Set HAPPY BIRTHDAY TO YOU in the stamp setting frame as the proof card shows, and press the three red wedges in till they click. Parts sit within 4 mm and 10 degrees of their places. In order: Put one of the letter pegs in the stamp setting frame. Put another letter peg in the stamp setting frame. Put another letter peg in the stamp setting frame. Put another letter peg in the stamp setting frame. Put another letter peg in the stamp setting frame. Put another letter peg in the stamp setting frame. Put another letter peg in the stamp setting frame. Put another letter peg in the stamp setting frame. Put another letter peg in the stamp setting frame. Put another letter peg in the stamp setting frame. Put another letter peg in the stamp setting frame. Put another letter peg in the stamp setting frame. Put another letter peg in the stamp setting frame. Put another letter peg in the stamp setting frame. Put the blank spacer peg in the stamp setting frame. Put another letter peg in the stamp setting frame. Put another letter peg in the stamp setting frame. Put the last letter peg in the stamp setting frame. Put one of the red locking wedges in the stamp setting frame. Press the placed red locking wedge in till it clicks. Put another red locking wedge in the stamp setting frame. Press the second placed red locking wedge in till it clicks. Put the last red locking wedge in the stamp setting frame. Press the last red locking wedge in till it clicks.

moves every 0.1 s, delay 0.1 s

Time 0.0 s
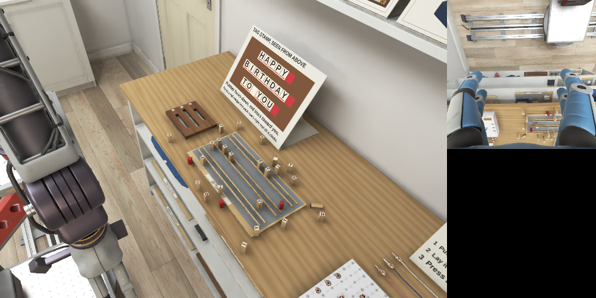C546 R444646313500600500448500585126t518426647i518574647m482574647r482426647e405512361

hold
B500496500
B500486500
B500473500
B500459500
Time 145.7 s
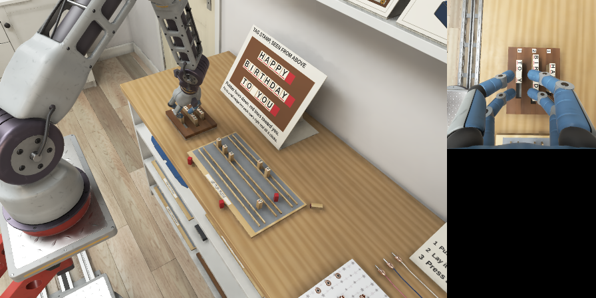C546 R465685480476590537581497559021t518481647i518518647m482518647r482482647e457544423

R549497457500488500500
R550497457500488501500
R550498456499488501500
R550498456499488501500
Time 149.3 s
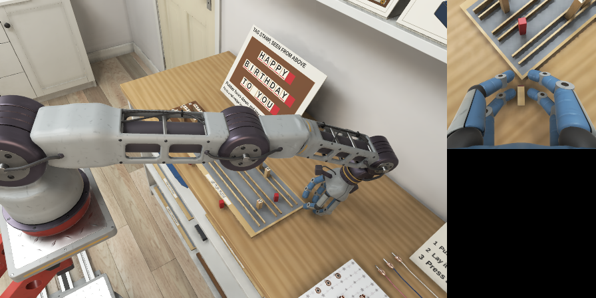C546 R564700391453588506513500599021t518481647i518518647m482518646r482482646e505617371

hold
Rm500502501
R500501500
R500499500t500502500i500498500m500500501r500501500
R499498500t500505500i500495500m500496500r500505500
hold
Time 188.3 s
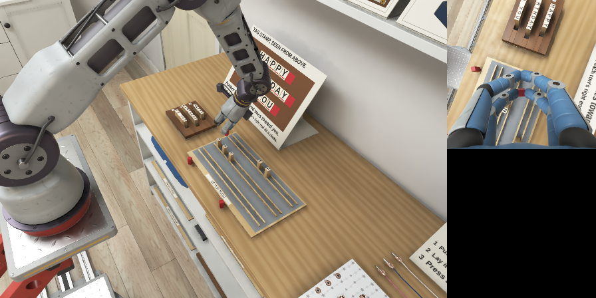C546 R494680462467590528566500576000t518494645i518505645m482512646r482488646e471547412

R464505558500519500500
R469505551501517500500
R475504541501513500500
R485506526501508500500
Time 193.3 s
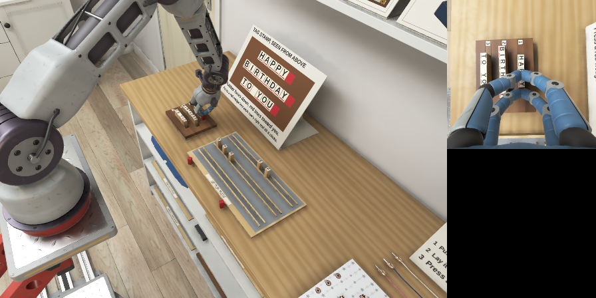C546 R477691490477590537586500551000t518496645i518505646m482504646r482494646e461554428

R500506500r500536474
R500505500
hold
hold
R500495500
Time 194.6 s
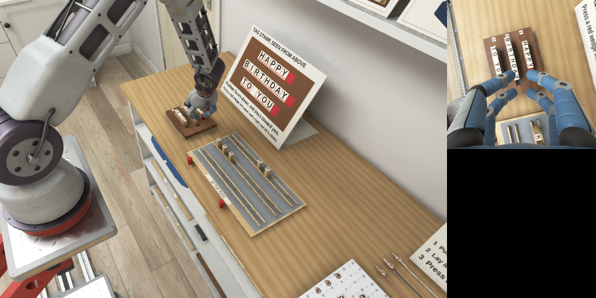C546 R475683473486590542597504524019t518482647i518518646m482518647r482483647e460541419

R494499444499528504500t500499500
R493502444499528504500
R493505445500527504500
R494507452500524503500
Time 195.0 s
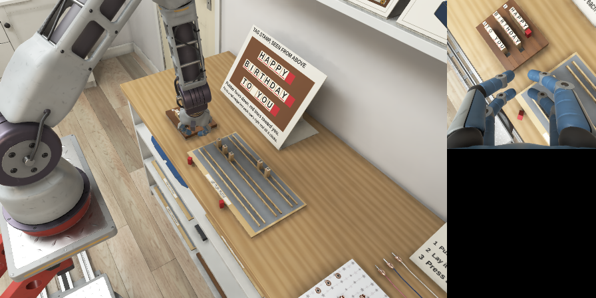C546 R473684450498589545598510484021t518481647i518518647m482518647r482482647e462535410

R496507461500520502500
R497508475500512501500
R499508487500506501500
R500505496
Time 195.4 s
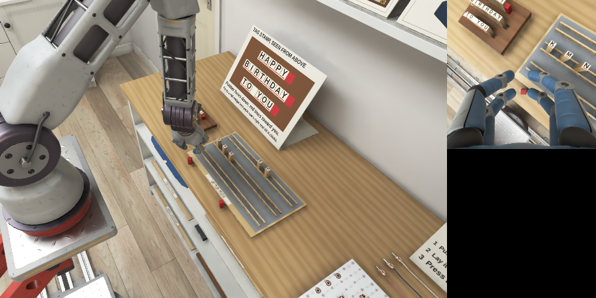C546 R472687438505589545593512465021t518481647i518518647m482518647r482482647e467537407

hold
hold
hold
R499511500500501500500
R498521500500503500500
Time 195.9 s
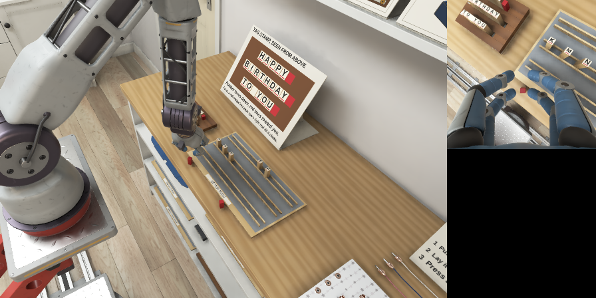C546 R472688438505589545593513465021t518481647i518518647m482518647r482482647e468539408

R498523500
R499516499t500502500i500498500m500498500r500502500
R500510500t500505500i500495500m500495500r500506500
Rm500495500
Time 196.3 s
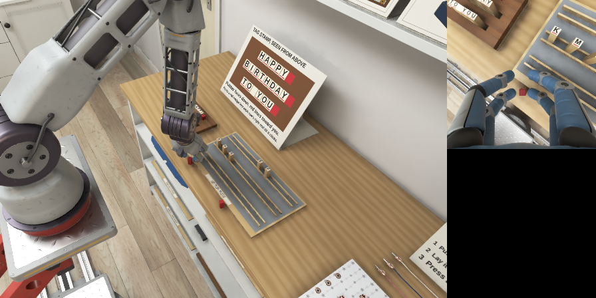C546 R471696438506589545592513463019t518482647i518518647m482518647r482483647e471546412

R500501500t500505500i500495500m500495500r500506500
R500499500t500505500i500495500m500495500r500506500
R500492500t500505500i500495500m500499500r500501500
R500483500t500505500i500495500
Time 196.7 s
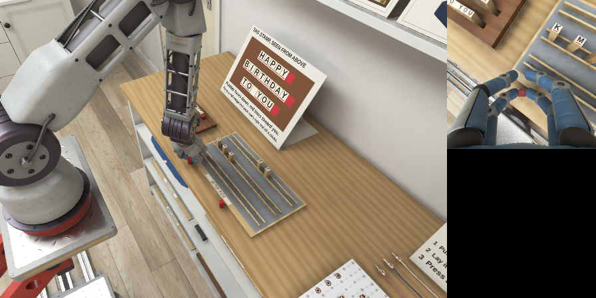C546 R471696438506589545592513462007t518489647i518512647m482514648r482487648e471545411

R501475502500498500500t500505500i500495500r500500499
R501471507500495499500t500505500i500495500
R501473520499488498500t500501499i500497499m500494498r500506498
R501478533499481498500t500505497i500491495m500488495r500513495
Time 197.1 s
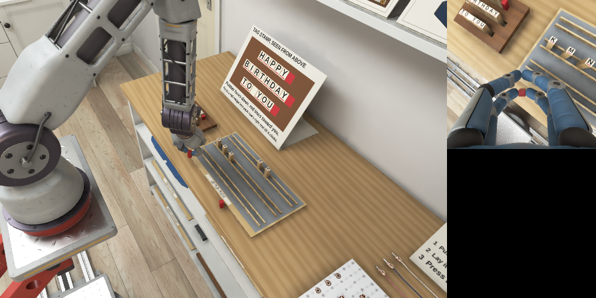C546 R471685440505589545594512467000t518494647i518508647m482514647r482487647e464535408

R502486544499474497500t500509494i500485491m500481492r500519492
R502492548500471496500t500512494i500482490m500478490r500522490
R502498552500468496500i500483491m500479490r500521490
R502502554501466496500
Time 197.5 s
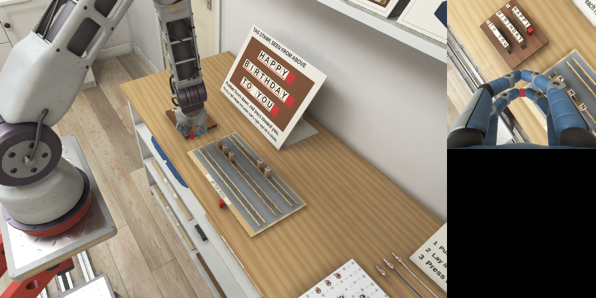C546 R472680458492590544600507504000t518495645i518505645m482512647r482489647e458534413

R502505551501467496500
R501506543501472497500
R501507531501479498500
R500509518501488499500
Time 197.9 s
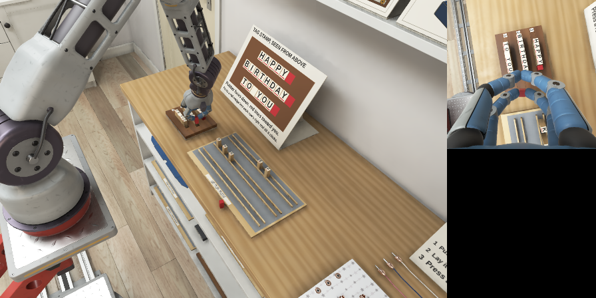C546 R472682478479590538589502545000t518495646i518505645m482512647r482489647e458543422

R500512508501495499500
R500515502
R500515500
R500511500
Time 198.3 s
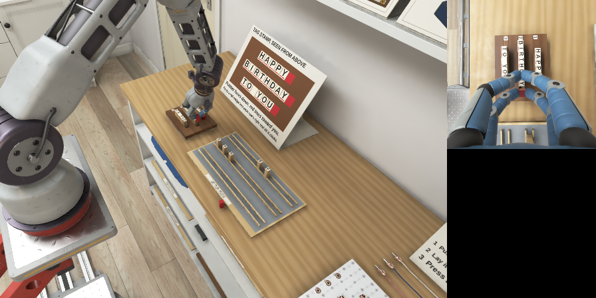C546 R472687481477590537585500552000t518495646i518505645m482512647r482489647e460548425

R500506500
hold
hold
hold
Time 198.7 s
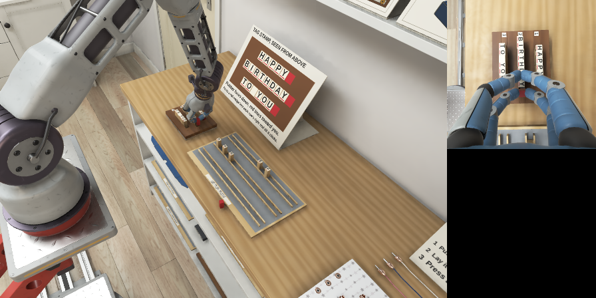C546 R472690481477590537586500552000t518495646i518505645m482512647r482489647e460549425

R499500502499500502500
R498501503498500504500
hold
R500502500
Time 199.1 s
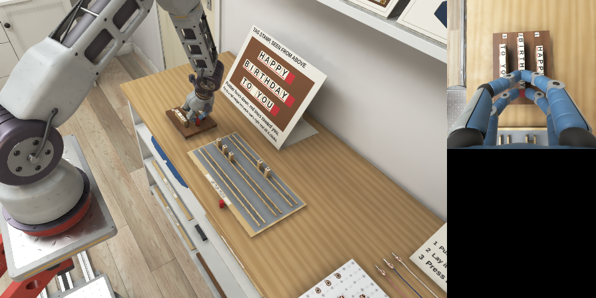C546 R471690482474590536585504552000t518495646i518505645m482512647r482489647e461550426

R500504500
R500507500
R500506500
R500505500
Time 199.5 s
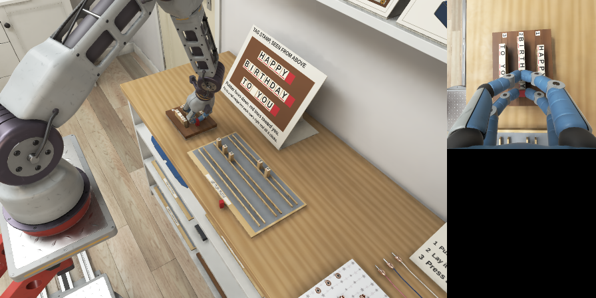C546 R471692482474590536585504552000t518495646i518505645m482512647r482489647e461552426

R500504500
R500503500
hold
hold
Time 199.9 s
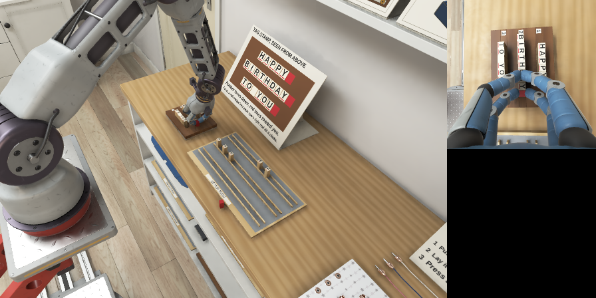C546 R471693482474590536585504552000t518495646i518505645m482512647r482489647e462553427

R500500500
hold
Ri500484491
Rt500506496i500490494m500485493r500515493
Rt500496500i500502499m500496498r500503498
Rt500490501i500510501m500503500r500495500
Rt500490502i500511502m500504500r500494500
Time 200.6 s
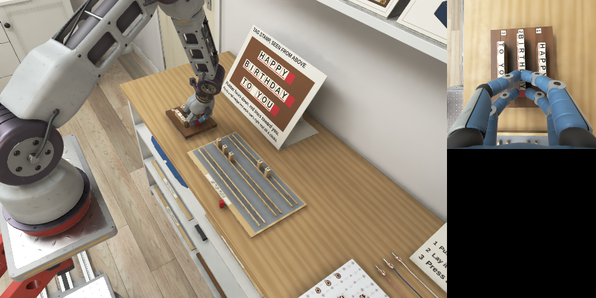C546 R471693482474590536585504552001t518491646i518508645m482514647r482487647e462553427

Rt500493501m500504500r500495500
hold
Rm500501500r500499500
hold
Rr500501500
R500499500
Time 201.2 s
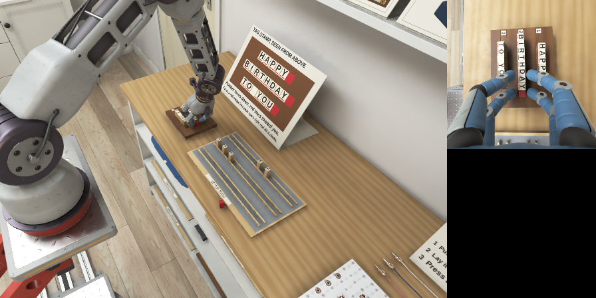C546 R471693482474590536585504552017t518484647i518516647m482517647r482483647e462553427

R500498500
R500496500
R500490500
R500483500t500502500i500498500m500498500r500502500
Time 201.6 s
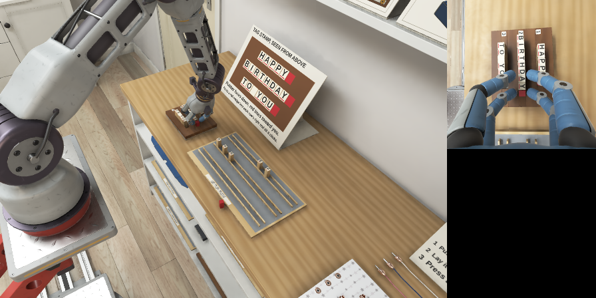C546 R471691482474590536585504552017t518484647i518516647m482517647r482483647e461551426

R500485499t500505500i500495500m500495500r500505500
R501492498501500498500i500495500
R501499498t500505500i500495500m500495500r500505500
R501501498501500498500t500505500i500495500m500495500r500505500
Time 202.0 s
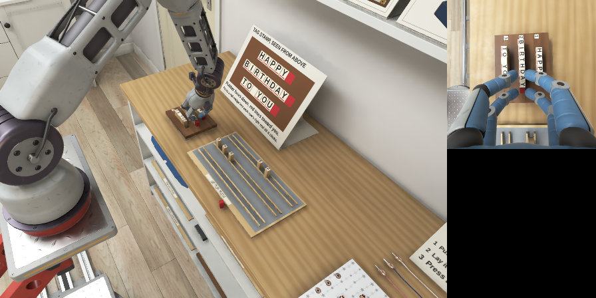C546 R472687481476590537586502552007t518489647i518512647m482513647r482488647e460548424

R501502498501500498500t500505500i500495500m500495500r500505500
Rt500505500i500495500m500495500r500505500
Rt500504500i500495500m500495500r500505500
Rt500504498i500493497m500494497r500506497
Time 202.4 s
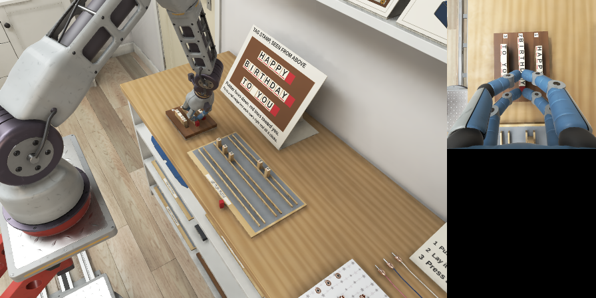C546 R472688481477590537586500552000t518494647i518507648m482507647r482493647e460547424

Rt500513493i500480489m500481490r500519490
R500504501t500523487i500467479m500468480r500531480
R500507501t500527483i500462473m500463474r500537474
R500508500
R500507499
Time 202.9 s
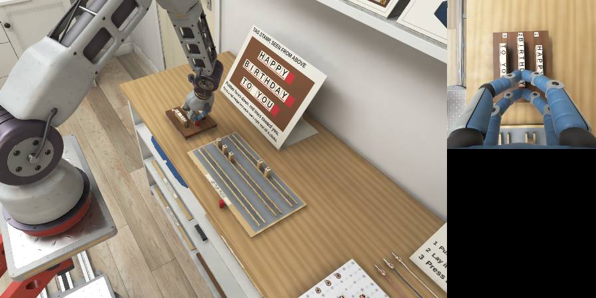C546 R472690481477590537586500552000t518496646i518505646m482505646r482496646e460549425

R500507500
R500506500
hold
hold
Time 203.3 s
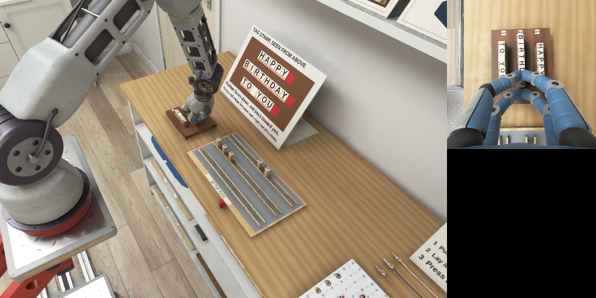C546 R472691481478590537586500552000t518496646i518505646m482505645r482496645e461550426

R499495500
R500487500i500463474m500465475r500535475
R501484498t500517490i500473483m500475484r500525484
R502488493t500500497i500495495m500496496r500504496
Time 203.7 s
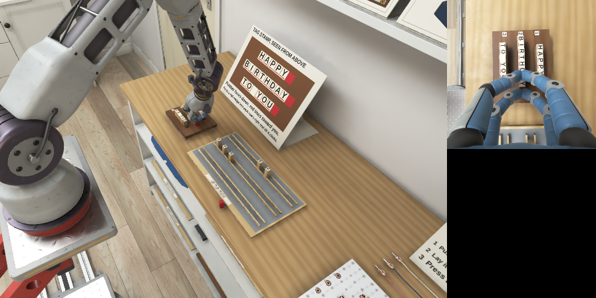C546 R472688481478590537586500552000t518496646i518505646m482505646r482496646e460547424

R505492479500502501500t500487500i500511500m500512500r500488500
R509495464500503501500t500487501i500513501m500513501r500486501
R514495450500504500500r500488502
R516495442500504500500
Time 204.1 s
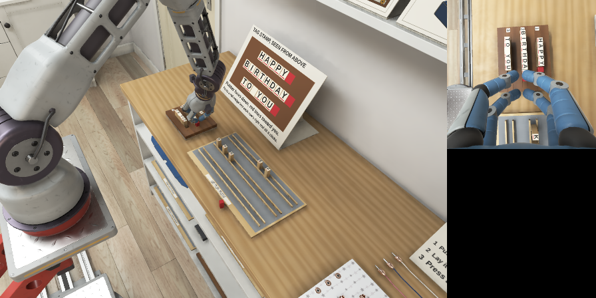C546 R475685470478590538587500549014t518484646i518514646m482515646r482485646e463542416

R517495437500505500500
R517497436500505500500t500499500
R517498436499505500500
R517500436499505500500
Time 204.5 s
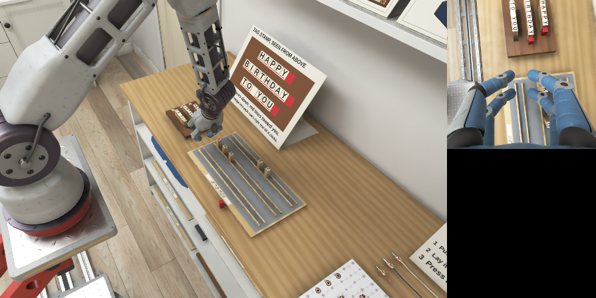C546 R482683444481590540590500543020t518482647i518518647m482518646r482482647e472537400

R517501436500505500500
R517502436500505500500
R517504437499505500500
R516506438499505500500
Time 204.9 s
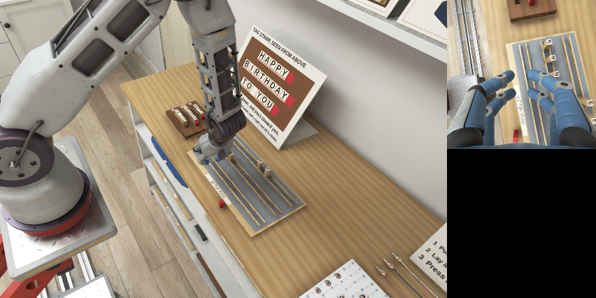C546 R489683417484590542593500536021t518481647i518518647m482518646r482482647e480536381

R514506445499504500500
R511505456499504500500
R507506473
R504507487
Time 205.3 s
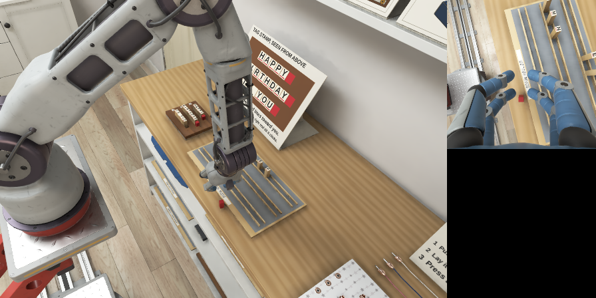C546 R494686396487590542595500530021t518481647i518518647m482518646r482482647e485537366

R502505496
hold
hold
hold
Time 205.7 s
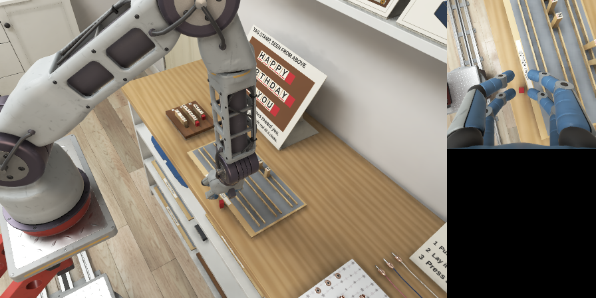C546 R495687394487590541595500530021t518481647i518518647m482518646r482482647e486539365

R500511500500499500500
R500521499
R500523499
R499516499t500502500i500498500m500499500r500502500
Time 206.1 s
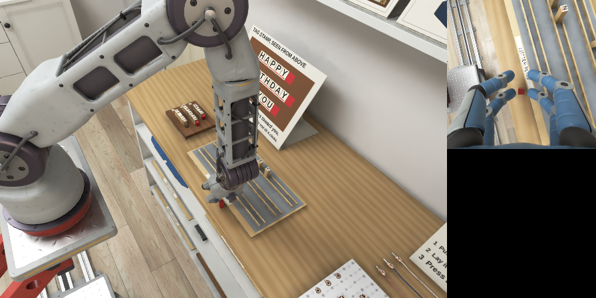C546 R495694394486590541595500531021t518481647i518518647m482518646r482482647e490544365

R500510500500499500500t500505500i500495500m500496500r500505500
R500504500t500505500i500495500
R500501500500500500500t500505500i500495500m500495500r500505500
R500499500t500505500i500495500m500495500r500505500
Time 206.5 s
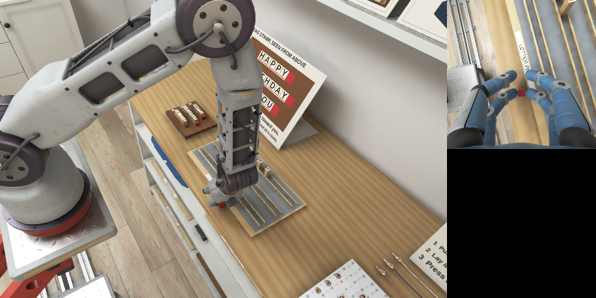C546 R495696394486590541595500531011t518487647i518513647m482515646r482486647e491547365

R500492500t500505500i500495500m500495500r500505500
R500483500t500505500i500494500m500501500r500500499
R499475502t500505500i500494500m500501499r500500499
R497471507t500501500i500499499m500497499r500503499
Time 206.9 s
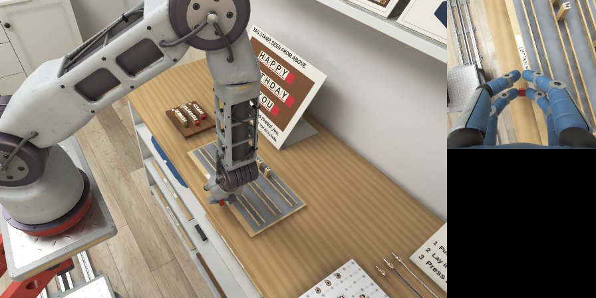C546 R495690394486590541595500531000t518493647i518507647m482515647r482487647e487541365

R492473521500498500500t500503498i500495497m500491497r500509497
R487479535500497500500t500507495i500488493m500484494r500516494
R481487549500496500500t500512493i500482490m500478490r500522490
R477492557500495500500
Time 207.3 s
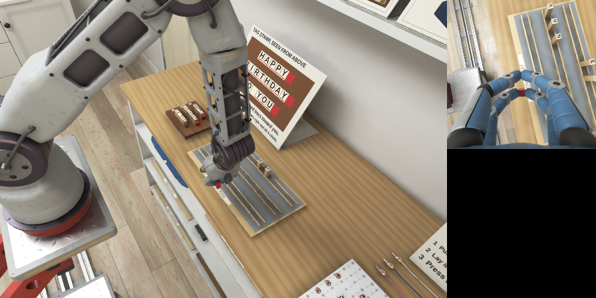C546 R490681407485590541594500535000t518494645i518505645m482513646r482489646e479533375

R476496562500495500500
R476497563501495500500
R476498563501495501500
R476499562500495501500
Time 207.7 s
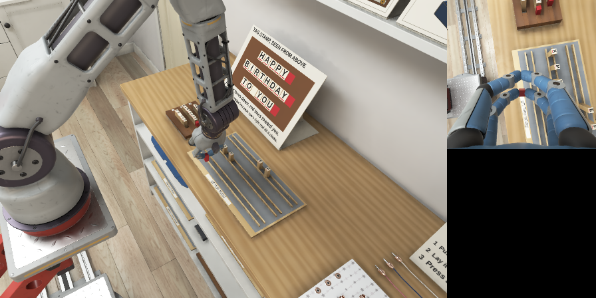C546 R480680433482590539591500541000t518494645i518505645m482512646r482489646e470533395

R476501562500496500500
R476503562501496500500
R476504562501495500500
R477505561501495500500
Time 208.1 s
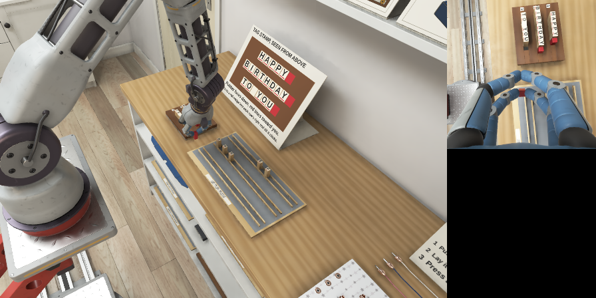C546 R470681459479590538588501548000t518494645i518505645m482512646r482489646e461536413

R479505554501496500500
R484505543501497500500
R490506527
R495508513500499500500
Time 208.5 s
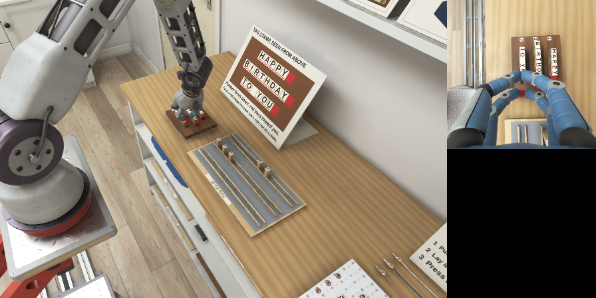C546 R462683478477590537586500552000t518494645i518505645m482512646r482489646e454541423

R499512504
R500516501
R500514500
R500508500
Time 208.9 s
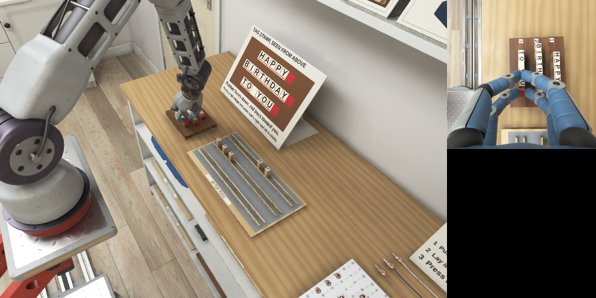C546 R462689479477590537585501552000t518494645i518505645m482512646r482489646e456546426

R500503500
hold
hold
hold
R499500502
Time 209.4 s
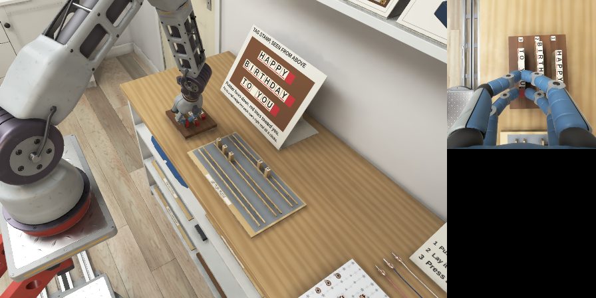C546 R462690479477590537585501552000t518494645i518505645m482512646r482489646e456546427

R498501503500501500500
R498502503
R499502501
R500504500
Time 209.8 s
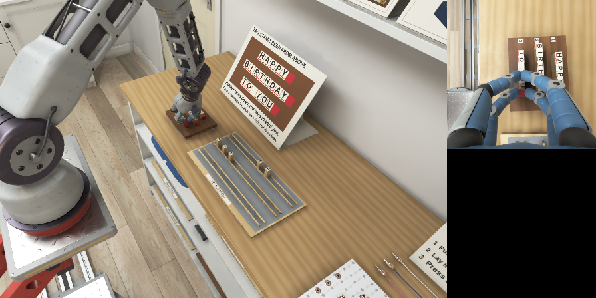C546 R461690480477590537586501551000t518494645i518505645m482512646r482489646e455547427

R500507499
R500507500501500498500
R499505499502500497500
R499504499502500497500
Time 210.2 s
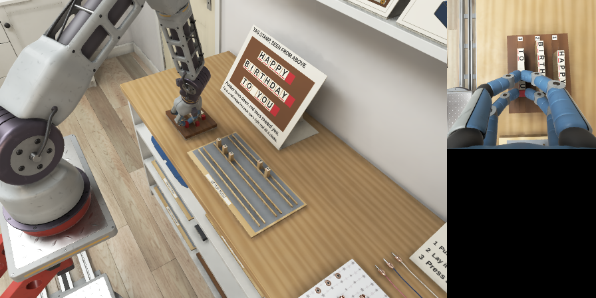C546 R461693480479590538586498551000t518494645i518505645m482512646r482489646e455548428

R500503499
hold
hold
R499500500501500498500
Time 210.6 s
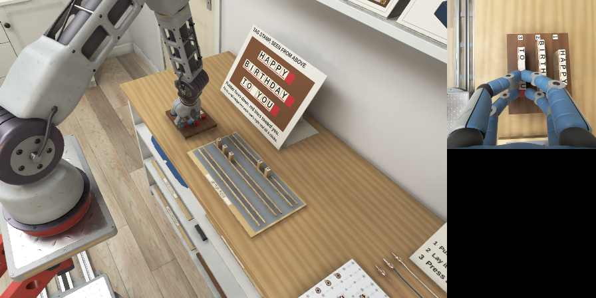C546 R461693479481590539586496551000t518494645i518505645m482512646r482489646e455549429

R499500500502500497500t500507497i500488494m500483493r500516493
R499499500503500496500t500498500i500499499m500493497r500506497
R499499500503500496500t500491501i500509501m500502500r500496500
R499498500502500497500t500490501i500511501m500504500r500495500
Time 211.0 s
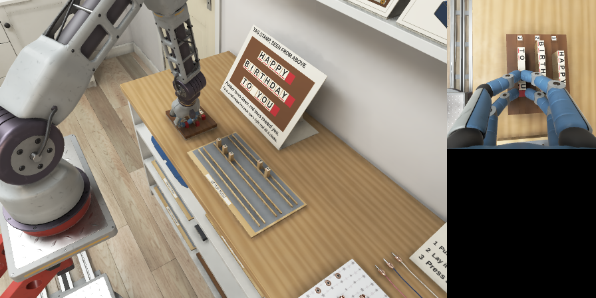C546 R461693479485589542585490551000t518491645i518507645m482513647r482487647e454548429

R500497500501500498500i500510502m500505500r500495500
R500489500m500503500
R500483500t500501500i500499500m500498500r500502500
R501485500498500503500t500504500i500495500m500495500r500505500
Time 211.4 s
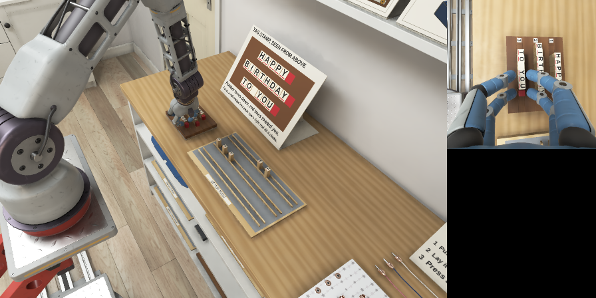C546 R461689479487589543585488551016t518484646i518516647m482517647r482483647e453544427

R502492500496500506500
R503499499496500507500t500504500i500495500m500495500r500505500
R503501499496500507500t500504500i500495500m500495500r500505500
R502502499t500504500i500495500m500495500r500505500
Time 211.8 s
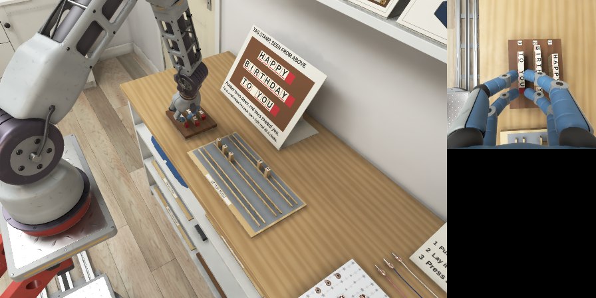C546 R462688479479590539586498551004t518489646i518510647m482511647r482489647e455544426

Rt500504500i500495500m500495500r500505500
R500500499t500504500i500496500m500495500r500505500
Rt500504500i500497500
R500500500t500507497i500489495m500489495r500511495
